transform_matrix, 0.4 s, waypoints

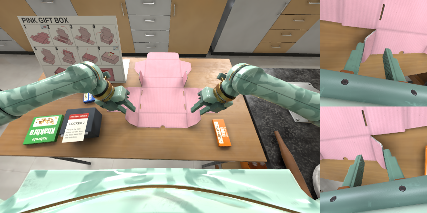R 383 -159 875, 0 39 -92, -1 -92 -39, 37. L 388 133 875, 0 -38 -92, -1 -92 38, 37. Base. Head 0 60. Camera 139 0 1336, 50 0 -87, 0 -100 0
right matrix: 1.000 -0.014 0.001 0.383 -0.013 -0.923 0.385 -0.159 -0.005 -0.385 -0.923 0.875; gripper: 0.037
left matrix: 1.000 -0.015 -0.004 0.388 -0.015 -0.923 -0.384 0.133 0.002 0.384 -0.923 0.875; gripper: 0.037
base: 0.000 0.000 0.000
head: -0.001 1.052

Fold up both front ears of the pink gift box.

right matrix: 1.000 -0.016 0.000 0.384 -0.013 -0.831 0.556 -0.110 -0.009 -0.556 -0.831 0.877; gripper: 0.036
left matrix: 1.000 -0.017 -0.014 0.386 -0.022 -0.831 -0.555 0.085 -0.002 0.555 -0.832 0.877; gripper: 0.036
head: -0.003 1.051
